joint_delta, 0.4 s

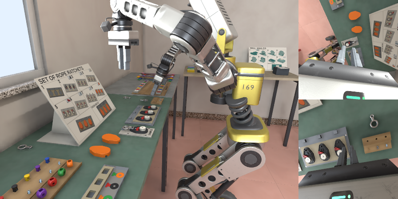R joints 112 35 -108 126 -101 74 -91, 403 -94 92, 37 3 -93, 6 -100 -1, 10. L joints 153 54 -127 90 -56 108 94, 390 330 313, 0 0 -100, 90 -44 0, 18. Torso joints 288. Base. Camera 89 1001 425, 28 -91 -31, -96 -29 0

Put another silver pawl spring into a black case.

R525729439563475477330500 L500499500499500501500500 B500500500
